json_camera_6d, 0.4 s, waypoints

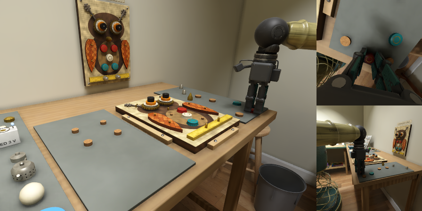R 326 3 617, -4 94 33, 61 -24 76, 25. Camera 1008, 3 -94 -34
{"arm": {"position": [0.326, 0.003, 0.617], "rotation": [-0.793, -0.230, 0.564, 0.608, -0.245, 0.755], "gripper": 0.025}}

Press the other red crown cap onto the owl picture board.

{"arm": {"position": [0.289, -0.029, 0.593], "rotation": [-0.793, -0.230, 0.563, 0.608, -0.244, 0.756], "gripper": 0.014}}
